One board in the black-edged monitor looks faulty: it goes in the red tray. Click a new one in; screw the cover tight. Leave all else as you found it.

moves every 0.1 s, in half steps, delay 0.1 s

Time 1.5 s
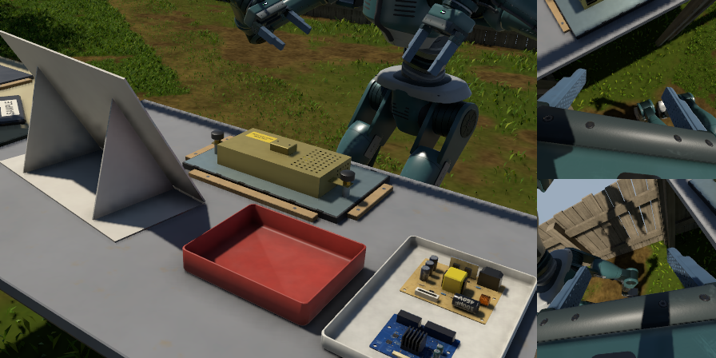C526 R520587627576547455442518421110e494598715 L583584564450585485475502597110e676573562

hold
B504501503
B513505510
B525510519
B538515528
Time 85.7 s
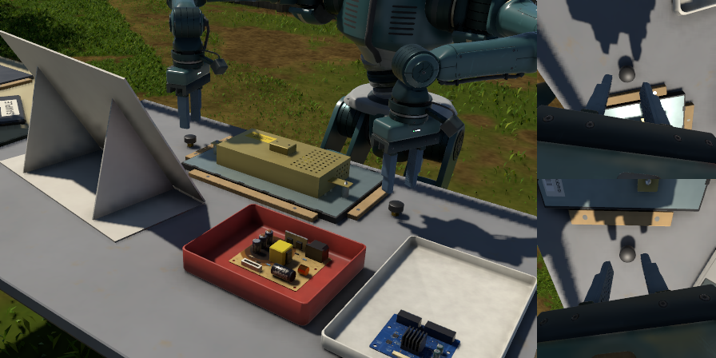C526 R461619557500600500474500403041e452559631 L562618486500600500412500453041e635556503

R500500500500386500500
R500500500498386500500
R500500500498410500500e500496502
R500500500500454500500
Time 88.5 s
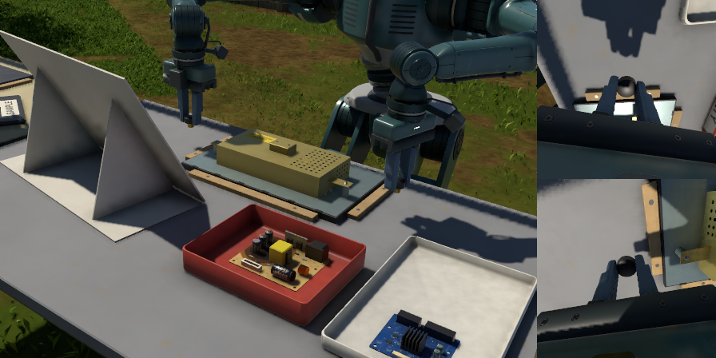C526 R462616556500600500584500445025e452558631 L560615486500600500424500435025e634555503

R536480462500462500500 L451480521500462500500
R543492453500462500500e515490450 L443492523500462500500e447486497
R547498452500464500500 L438498524500464500500e445492498
R547498452500464500500 L440498524500464500500e444496500
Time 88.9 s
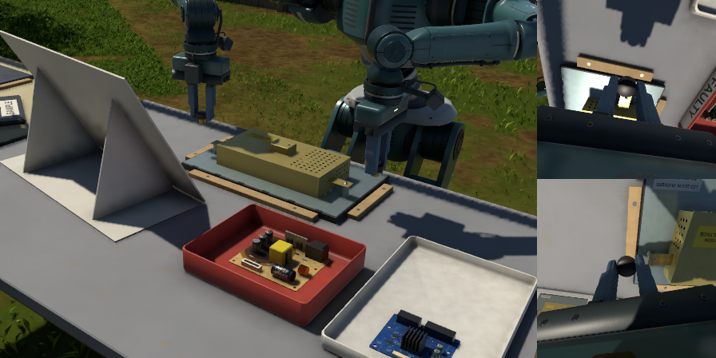C526 R470612547500600500595500470025e454556622 L550611491500600500444500417025e626553503

R539500458500470500500 L449500522500470500500
R528502470498478500500 L461502517498478501500
R517500484498488500500 L479500509500488502500
hold
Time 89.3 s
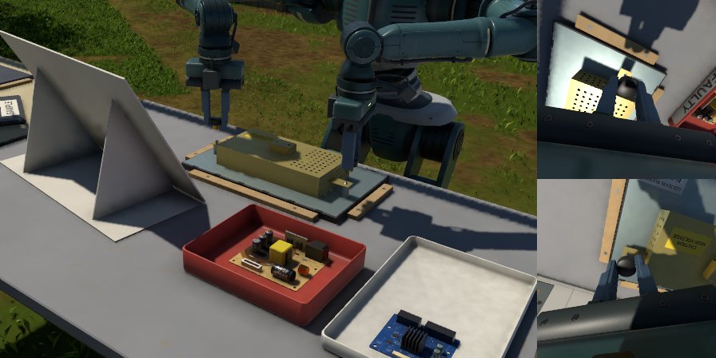C526 R477612539500600500599500490025e458555613 L540611495500600500462500408025e615552503

hold
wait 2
L500500500
R498504501 L500504500
R498512501 L500512502
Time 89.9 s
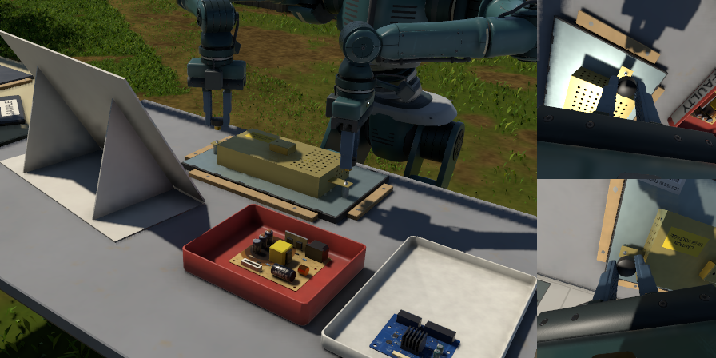C526 R477612539500600500600500490025e458556612 L540611495500600500462500407025e615552503

R498520501 L498520501
R498524501 L498526501
R498524501 L500524502
R500520500 L500520500
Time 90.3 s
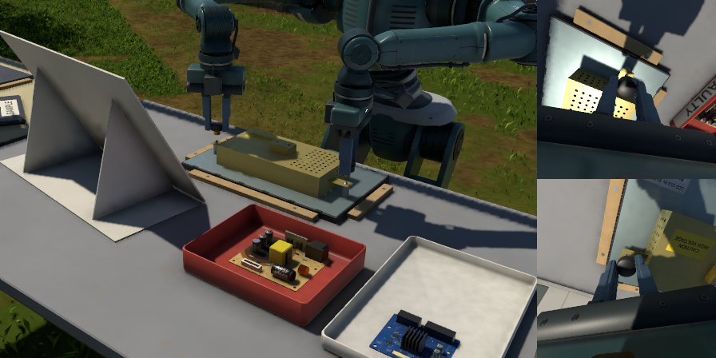C526 R477616539500600500600500490025e458557612 L539615496500600500462500407025e615554503

R500514500 L500514500
R500510500 L500510500
hold
R500504500 L500506500
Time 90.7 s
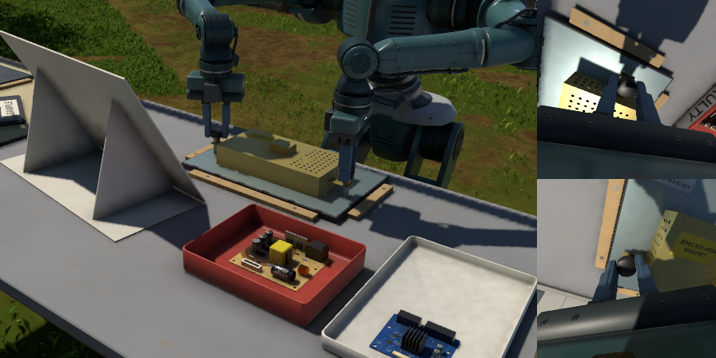C526 R477619539500600500600500490025e458559612 L539617496500600500462500407025e614555503

hold
hold
R500504500500546500500 L500506500500546500500
R500504500500592500500 L500506500500592500500
R500504500500612498500 L500506500500612500500
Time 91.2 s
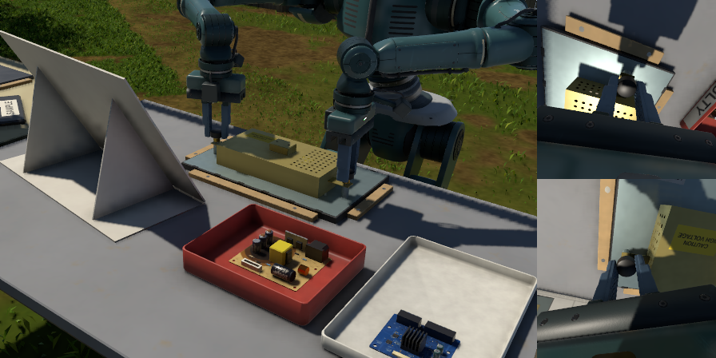C526 R477619539500600500595500469025e458559612 L540617496500600500443500418025e614555503

R500504500500614498500 L500506500500614498500
R500504502502616499500 L500506500500616498500
R500504502502618499500 L498506500502618499500
R500504502500616498500e500498498 L498506500502616499500
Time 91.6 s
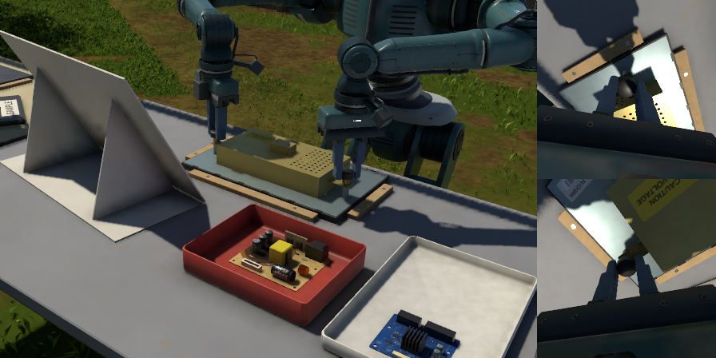C526 R477619539500600500542500409025e458559612 L540617496500600500401500486025e615556503

R500504502500616498500 L498506500502616499500
R500504502500616498500 L498506500500616498500
R500504502500616498500 L498506500500616498500
R500504502500616498500 L498506500500616498500
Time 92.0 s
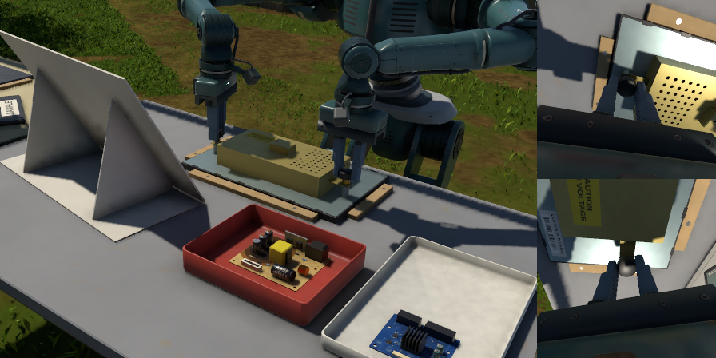C526 R477619539499600499460499408025e458559612 L540617496499600500424500564025e615556503

R500504502500616498500 L498506500500616498500
R500504502500616498500 L498506501500618498500
R500504502500614498500e498498501 L498506501500616498500
R500504502500618498500 L498506501500616498500e496502499
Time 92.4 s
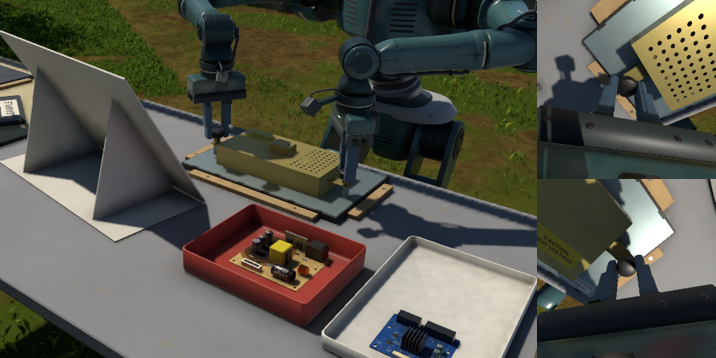C526 R477619539499600500405499468025e459560612 L540618496499600500496500600025e615556503

R500504502500618498500 L498506501500616498500
R501504502500616498500 L498506501500618498500
R501504502500616498500 L498506501500618498500
R501504502500616498500 L498506501500616498500
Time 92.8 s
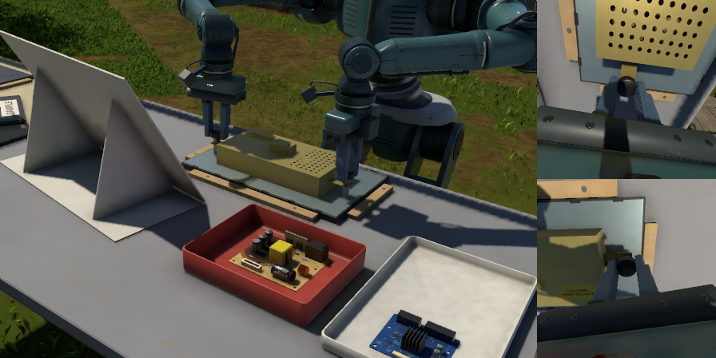C526 R477619539499600500413499550025e459559612 L540618496499600500572501569025e615556503

R501504502500614498500 L498506501502616499500
R501504502500614498500 L498506501502616499500
R501504502499616498500 L500506502500618498500
R501504502499614498500 L500506502500616498500e496496499
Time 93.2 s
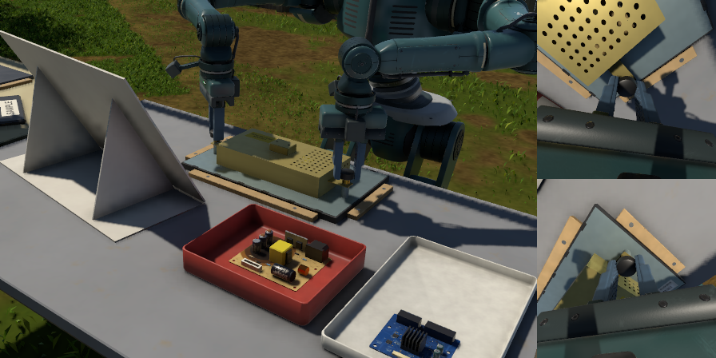C526 R477619539499600500479499598025e459560612 L540618496499600500600501493025e615557503

R501504502500614498500 L500506502501614496500
R501504502500614498500 L500506502501614496500
R501502502500606498500 L500504502501608496500
R501498502500568498500 L500500502500570498500
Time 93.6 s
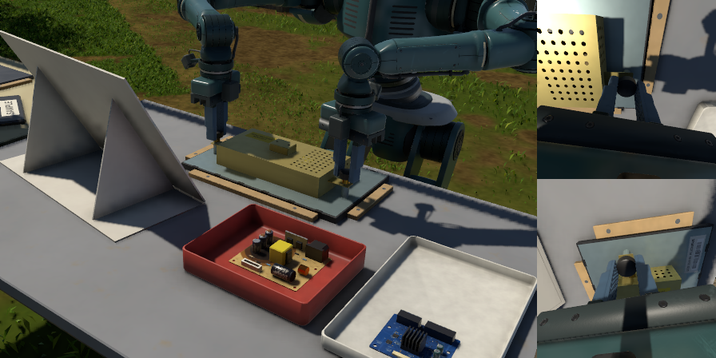C526 R477619539499600500558500582025e459561612 L539618496499600500562501422025e615557503

R501494502 L500494502
hold
hold
R502494500499500498510 L500492502500502498510
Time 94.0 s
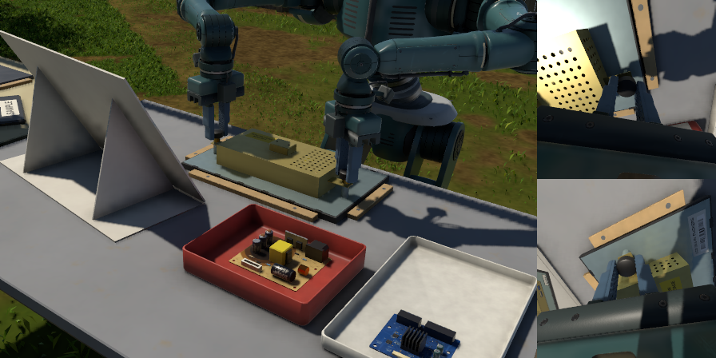C526 R477619539499600500573500568025e458561612 L539618496499600500545501410025e615557503

hold
hold
hold
R498502500500476500500 L500504498498474500500
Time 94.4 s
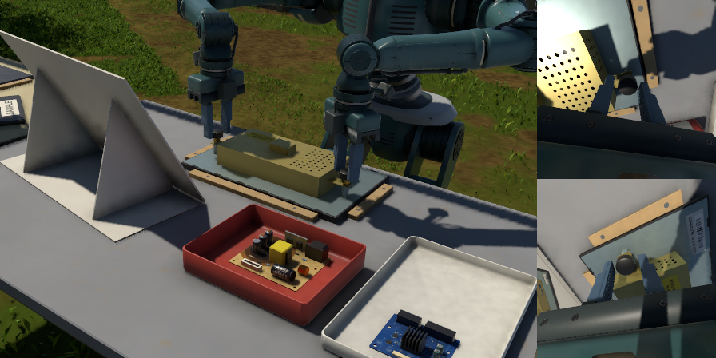C526 R477618539500600500573500568035e458561612 L539616496500600500544500410035e615556503

R500500500500432500500 L500502500498430500500
R500500500500398500500 L500502500500398500500
R500500500500386502500e501492496 L500502500500386500500
R500502500500386502500 L502500500500386500500
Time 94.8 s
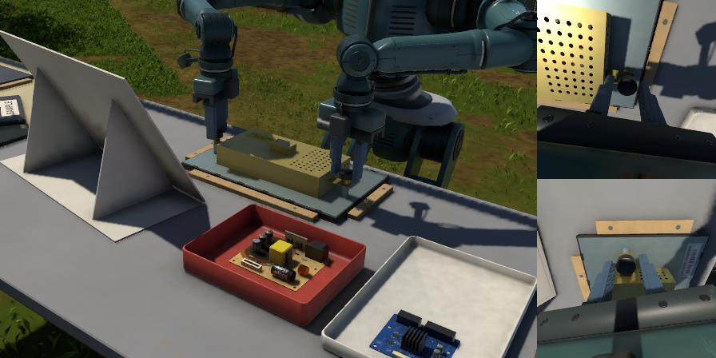C526 R477618539500600500529500596035e458561612 L539617496500600500584500445035e614557503

R500500500498386500500 L501500502498386500500e500494498
R500502500500386500500 L500500500498386501500
R500502500500384500500 L498500500498384501500
R502502500500386500500 L500502500500386500500
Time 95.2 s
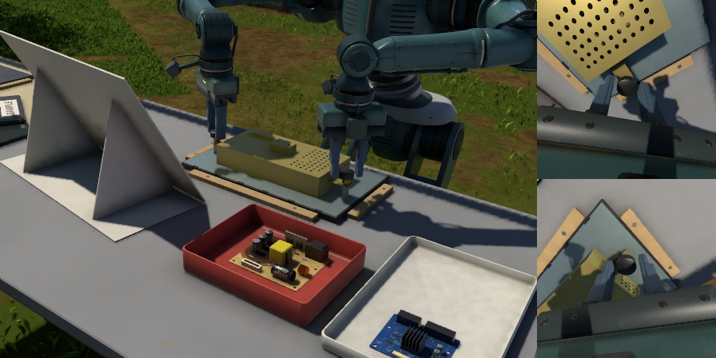C526 R477619539500600500448500585035e458560612 L539617496500600500597500525035e614556503

R500500500498386500500 L500502500500386500500
R498500500498386500500 L500500500500386502500
R500500500500386500500e500500500 L500500500498386501500e502492500
R500500500500386500500 L500500500498386500500
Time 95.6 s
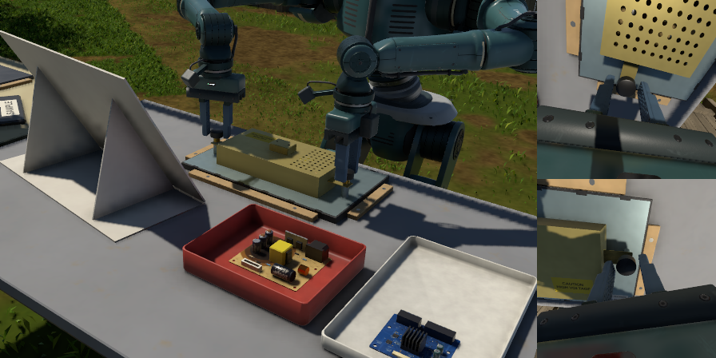C526 R477619539500600500402500518035e458560612 L539617496500600500545500589035e615557503

R500500500500386500500 L500500500500386500500
R500500500498388500500 L500500500500386500500
R500500500498386500500 L500500500498386500500
R500500500498386500500e500494498 L500500500498386500500
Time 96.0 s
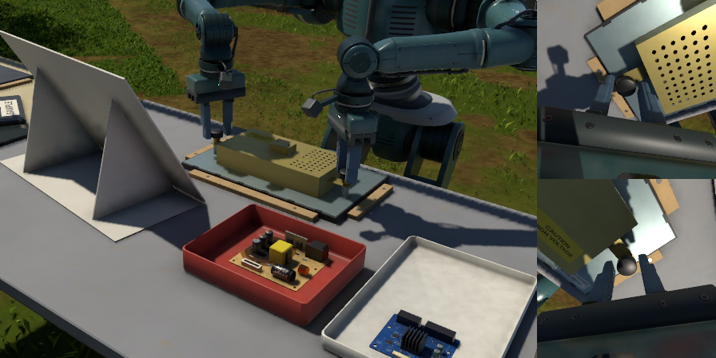C526 R477619539500600500420500440035e458560612 L540617496500600500465500594035e615556503

R500502500500384500500 L500500500498386501500
R500502500500384500500 L500502498498386501500
R500502500500386500500 L500502500500386500500
R500500500498386500500 L500500500500386500500
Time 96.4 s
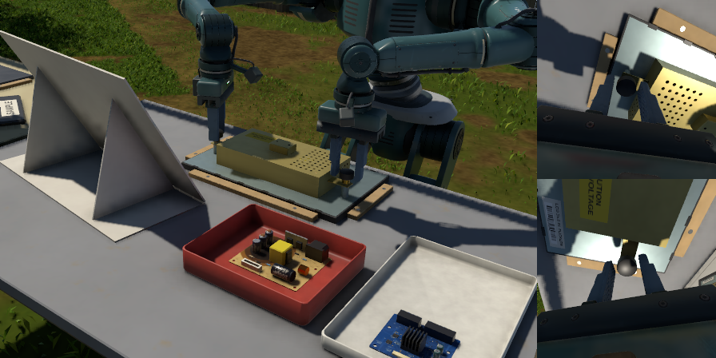C526 R477619539500600500492500400035e458559612 L539617496500600500407500537035e615555503

R500500500498384500500 L500500502500384500500
R500500500500386500500e500500498 L502502500498386500500e500494500
R500500500500388500500 L500502500498386500500
R500500500498386500500 L500500500500384500500
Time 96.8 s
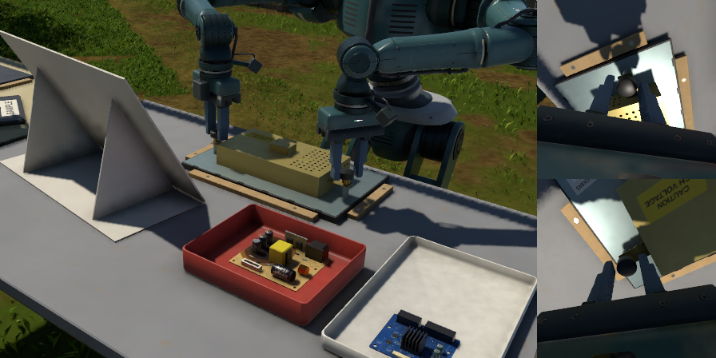C526 R477619539500600500569500427035e458559612 L540618496500600500411500455035e614555503

R500500500498386500500 L500498500500386502500
R500500500500410502500 L500500500498412500500
R500500498500454502500 L500500500500454500500
R500500498500488500500
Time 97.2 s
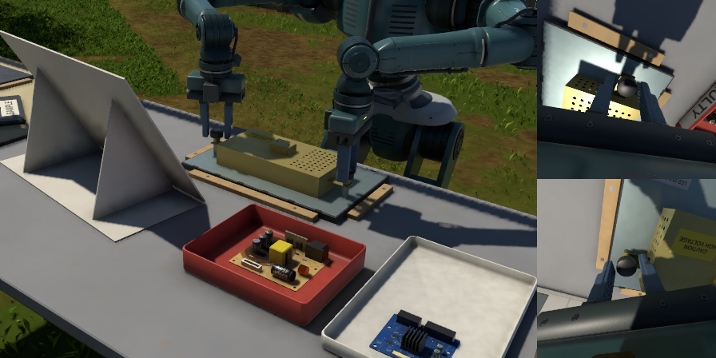C526 R477619539500600500599500489035e458560612 L539617496500600500461500408035e614555503

R500500500
hold
R500500500500500500465 L500500500500500500465
R500500500
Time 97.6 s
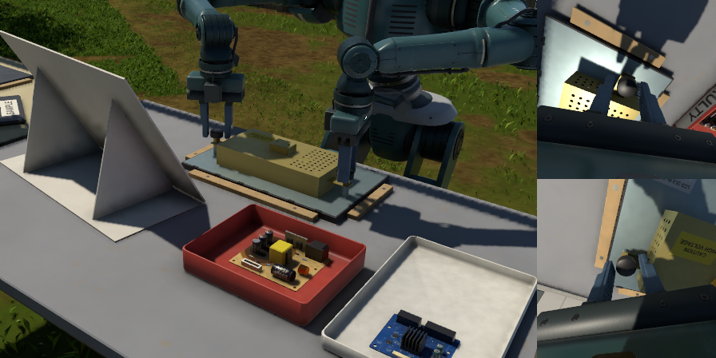C526 R477619539500600500600500491035e458560612 L540617496500600500463500407035e615555503

hold
hold
hold
hold
R500500500500526500500 L500500500500526500500
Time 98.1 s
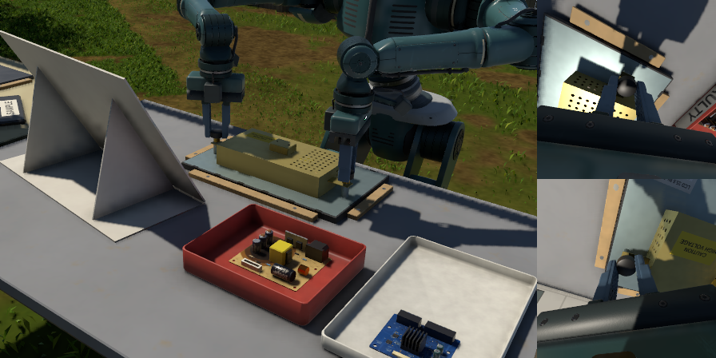C526 R477619539500600500600500491025e458560612 L539617496500600500463500407025e615555503

R500500500500570500500e500496498 L500502500500570500500
R500500500500602500500 L500502500500602500500
R500500500500614500500 L500502500500614498500
R500500500500616500500 L500502500500616498500
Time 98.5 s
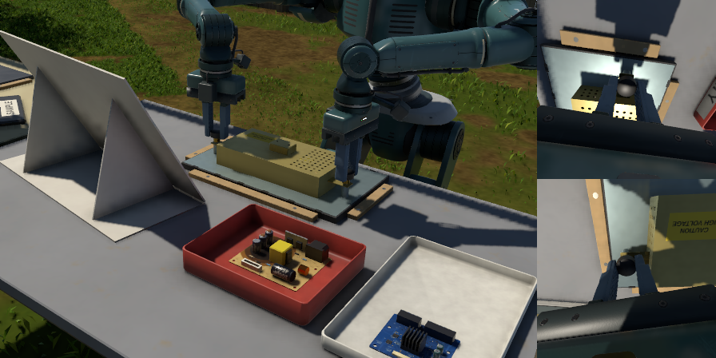C526 R477619539500600500587500450025e458559612 L539617496500600500428500431025e615555503

R500500500500614498500 L500502500502614499500
R500500500502614499500e500496498 L500502500502614499500
R500500500502614499500e501494494 L500502500502614499500e498496500
R500500500500614498500 L500500500502616499500
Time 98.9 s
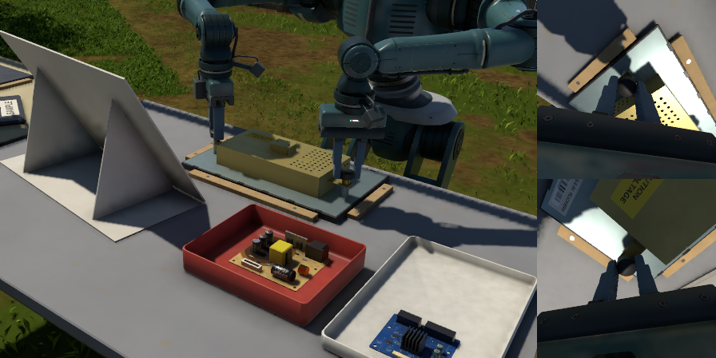C526 R477619539500600500521500402025e458559612 L540617496499600500400500508025e615556503

R500500500500614498500 L500502500500614498500
R500500500502616499500 L500502500500614498500
R500500500502614499500 L500500500500614498500
R500500500500612498500 L498500500500614498500
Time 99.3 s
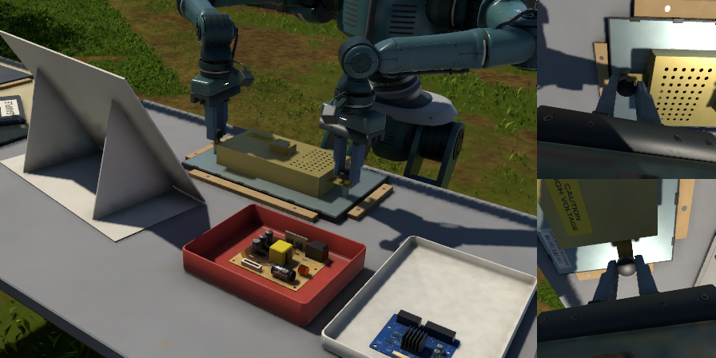C526 R477619539500600500441499420025e458559612 L540617496499600500439500580025e615556503

R500500500500616498500 L498502501500616498500
R500500500502614499500 L498502501500614498500
R500500500500614498500 L500500502500614498500
R500500500500616498500 L500500502500616498500
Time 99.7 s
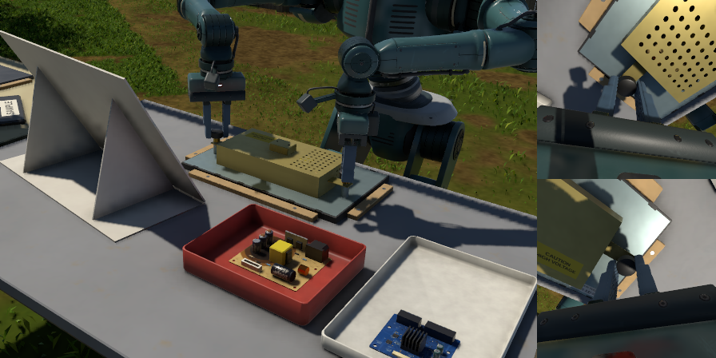C526 R477619539499600500401499489025e458560612 L540617496499600500518500598025e615556503

R500500500500614498500e501498496 L500502502502614499500
R500500500500614498500 L500502502502614499500e496496499
R500500500500614498500 L500500502500614498500
R500500500500614498500 L500500502500614498500
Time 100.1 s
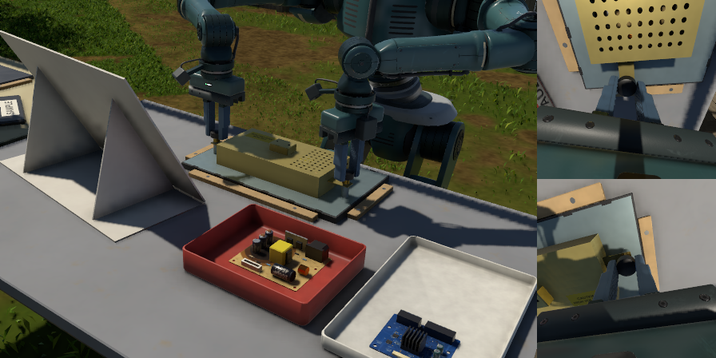C526 R477619539499600500426499567025e458560612 L540617496499600500585501552025e615556503

R500500500500616498500 L500502502503616497500
R500500500500616498500 L500502502501616496500
R500500500499616498500 L500500502501616496500
R500500500499614498500 L500500502501614496500
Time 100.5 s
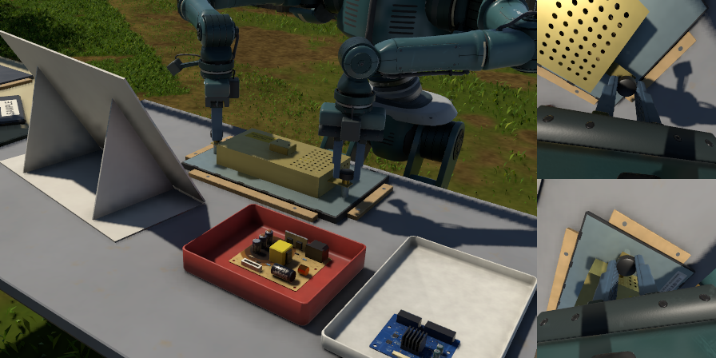C526 R477619539499600501500499600025e459561612 L540617496499600500596501472025e615556503

R500500500500614498500e500500500 L500500502500614498500
R500500500500590500500 L500500502500590498500
R500500500500546500500 L500500502500546498500
hold
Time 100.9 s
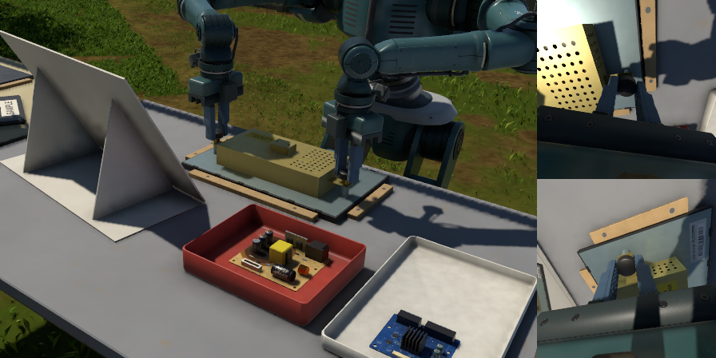C526 R477619539500600500570500572025e459561612 L539617496499600500549501413025e615557503

hold
R500500500500500500510 L500500502500500498510
hold
hold
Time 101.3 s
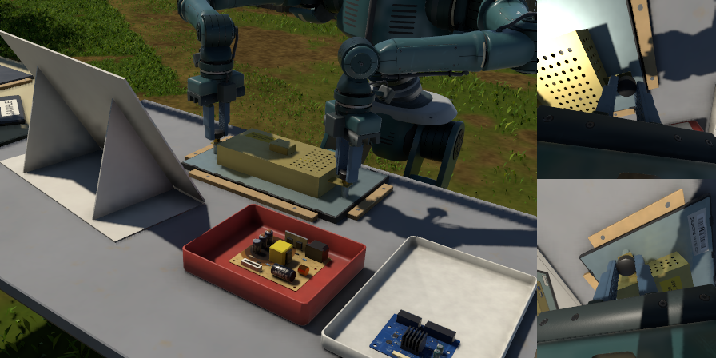C526 R477619539500600500574500568025e459561612 L539617496499600500544501410027e615557503

hold
R500500500498492500500 L500500498498492500500
R500500500498452500500 L500500498498452500500
R500500500500410500500 L500500500500410500500
